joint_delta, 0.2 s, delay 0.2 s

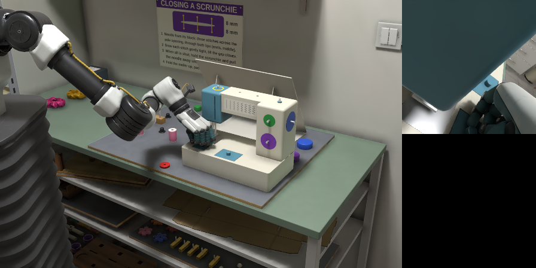R joints -11 47 95 11 -102 122, 262 -593 877, 0 -7 -100, -48 -87 6, 3, tips 17 34 105, 18 59 108, 7 44 72, -10 41 63, -21 39 57. Torso joints 431. Base. Camera -1115 -733 1570, 90 9 -42, 9 -100 -2

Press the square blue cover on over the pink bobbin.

R489514517524490508497t501505498i501494497m500500497r500500497l500500498 B500500500
